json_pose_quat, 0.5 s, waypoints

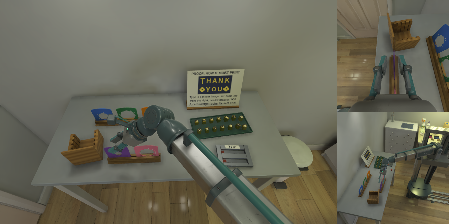R 598 -574 127, 76 0 -65, 0 -100 0, 30. Camera 405 -271 668, -2 -64 -77, -100 4 -2
{"arm": {"position": [0.598, -0.574, 0.127], "rotation": [0.002, 0.909, -0.001, 0.417], "gripper": 0.030}}

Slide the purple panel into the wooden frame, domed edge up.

{"arm": {"position": [0.597, -0.575, 0.112], "rotation": [0.002, 0.909, -0.002, 0.417], "gripper": 0.000}}
